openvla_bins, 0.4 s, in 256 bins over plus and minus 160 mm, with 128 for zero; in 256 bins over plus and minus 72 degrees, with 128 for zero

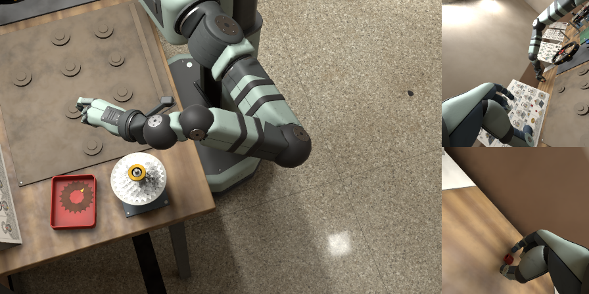R -751 -266 1800, -1 37 93, -97 20 -9, 18, tips 13 18 105, 13 61 105, 5 37 63, -8 34 56. L -267 -62 1455, -45 15 88, 80 50 32, 38, tips 13 -5 96, 13 -75 97, 5 -36 62, -8 -34 56. Base. Camera 2453, 1 -37 -93

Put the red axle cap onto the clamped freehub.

128 129 132 128 128 128 55 128 128 128 128 128 128 128 128 128 128 128 128 128 128 128 128 128 128 120 128 128 128 128 128 128 128 128 128 128 128 128 128 128 128
